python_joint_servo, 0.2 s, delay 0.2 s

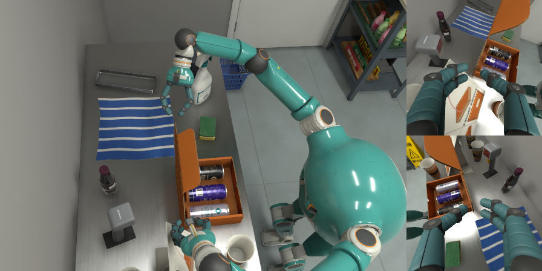R joints 139 74 -83 52 141 -91 37, 621 -247 282, 21 69 -69, 96 -28 0, 22, tips 0 -20 145, 12 19 146, -12 19 146. L joints 123 60 -44 58 -65 94 -121, 625 139 275, 17 -70 -69, -95 -30 8, 21, tips 0 20 145, 12 -19 147, -12 -19 146. Torso joints 369. Base. Camera 698 478 1307, -13 -51 -85, -99 13 7
right.servo_j([2.434, 1.285, -1.447, 0.902, 2.457, -1.586, 0.640])
right.gripper.move(0.022)
right.move_thumb(0.000, -0.020, 0.145)
right.move_index(0.012, 0.019, 0.146)
right.move_middle(-0.012, 0.019, 0.146)
left.servo_j([2.148, 1.047, -0.766, 1.015, -1.133, 1.643, -2.111])
left.gripper.move(0.021)
left.move_thumb(0.000, 0.020, 0.145)
left.move_index(0.012, -0.019, 0.147)
left.move_middle(-0.012, -0.019, 0.146)
torso.move(0.369)
base.move(0.000, 0.000, 0.000)

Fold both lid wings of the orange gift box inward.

left.servo_j([2.146, 1.053, -0.767, 1.036, -1.155, 1.634, -2.160])
left.move_index(0.012, -0.019, 0.146)
